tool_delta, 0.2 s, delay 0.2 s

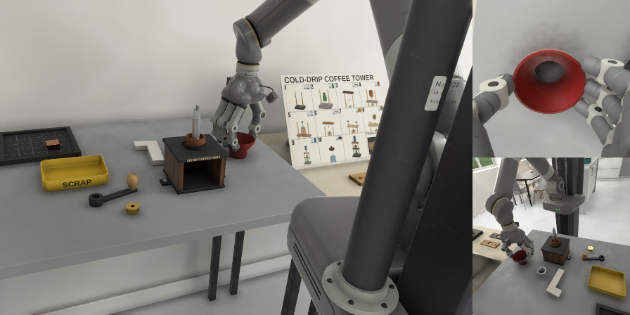R 49 433 1052, -2 100 -1, -71 -2 -71, 83, tips 0 -56 176, 30 42 178, 0 50 178, -30 42 178. Camera 491, 4 43 90, 100 -9 0

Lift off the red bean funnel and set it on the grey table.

R500500488500500500509t500495500i500505500m500505500r500505500
